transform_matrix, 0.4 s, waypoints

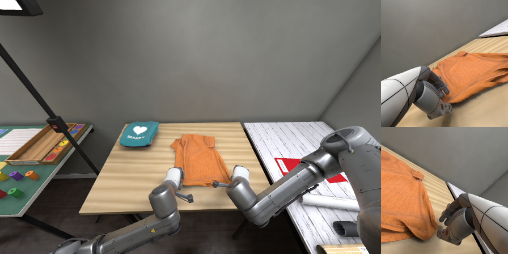R 482 -232 38, 19 -11 -98, 86 -46 22, 17, tips 16 34 135, 25 67 136, 7 67 135, -11 67 131. L 482 34 37, 22 -15 -96, -97 1 -23, 22, tips 15 -31 135, 25 -70 135, 6 -70 135, -11 -70 131. Base. Camera 139 -3 676, 76 -2 -65, -3 -100 0
right matrix: 0.476 0.858 0.193 0.482 0.879 -0.464 -0.107 -0.232 -0.002 0.221 -0.975 0.038; gripper: 0.017; thumb: 0.016 0.034 0.135; index: 0.025 0.067 0.136; middle: 0.007 0.067 0.135; ring: -0.011 0.067 0.131
left matrix: -0.040 -0.974 0.225 0.482 -0.989 0.006 -0.151 0.034 0.145 -0.228 -0.963 0.037; gripper: 0.022; thumb: 0.015 -0.031 0.135; index: 0.025 -0.070 0.135; middle: 0.006 -0.070 0.135; ring: -0.011 -0.070 0.131
base: 0.000 0.000 0.000

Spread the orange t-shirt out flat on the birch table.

right matrix: 0.425 0.890 0.165 0.477 0.905 -0.417 -0.080 -0.238 -0.002 0.183 -0.983 0.043; gripper: 0.032; thumb: 0.015 0.027 0.135; index: 0.025 0.074 0.136; middle: 0.007 0.074 0.135; ring: -0.011 0.075 0.131
left matrix: -0.022 -0.987 0.161 0.472 -0.994 0.004 -0.113 0.037 0.110 -0.163 -0.980 0.039; gripper: 0.032; thumb: 0.014 -0.026 0.135; index: 0.025 -0.074 0.135; middle: 0.006 -0.074 0.135; ring: -0.011 -0.075 0.131
